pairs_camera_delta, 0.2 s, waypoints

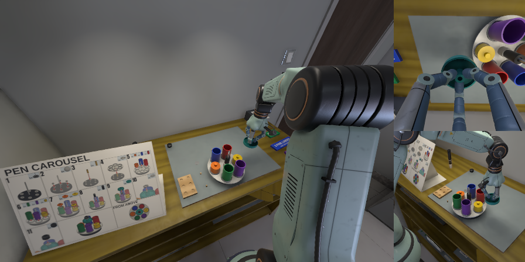R 287 46 689, 0 78 63, -99 -9 11, 12, tips 0 -13 146, 13 7 147, -12 7 146. Base. Camera 649, 0 -78 -62

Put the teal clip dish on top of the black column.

position x=-44 y=-3 z=-32 rotation rx=-0.4 ry=-0.2 rz=+0.2 grip=-12 thumb thumb_x=+0 thumb_y=+10 thumb_z=-5 index index_x=-14 index_y=-8 index_z=-8 middle middle_x=+13 middle_y=-7 middle_z=-7 | base forward=+0 left=+0 turn_left=+0.0
